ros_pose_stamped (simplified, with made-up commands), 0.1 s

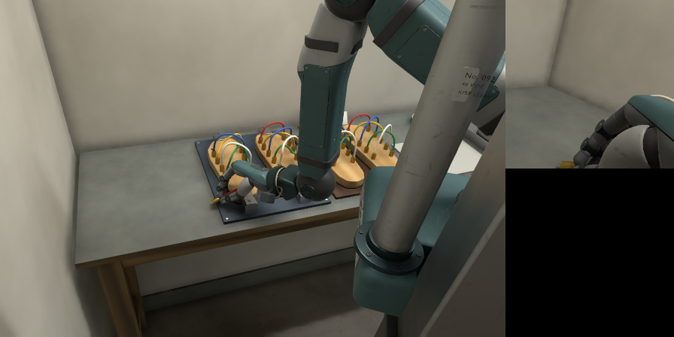R 180 486 25, -16 56 -81, 65 68 34, 0, tips 15 39 124, 21 51 123, 4 53 123. Base. Camera -436 279 612, 77 18 -61, 27 -96 6
pose: {position: {x: 0.1799, y: 0.4856, z: 0.0250}, orientation: {x: -0.314, y: -0.898, z: -0.252, w: 0.175}}
gripper: {position: 0.0000}
thumb: {thumb_x: 0.0153, thumb_y: 0.0385, thumb_z: 0.1244}
index: {index_x: 0.0208, index_y: 0.0511, index_z: 0.1230}
middle: {middle_x: 0.0041, middle_y: 0.0526, middle_z: 0.1226}
base: {forward: 0.0000, left: 0.0000, turn_left: 0.000}

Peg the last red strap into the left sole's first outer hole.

pose: {position: {x: 0.1804, y: 0.4850, z: 0.0268}, orientation: {x: -0.313, y: -0.899, z: -0.252, w: 0.176}}
thumb: {thumb_x: 0.0164, thumb_y: 0.0416, thumb_z: 0.1235}
index: {index_x: 0.0213, index_y: 0.0504, index_z: 0.1230}
middle: {middle_x: 0.0042, middle_y: 0.0505, middle_z: 0.1215}
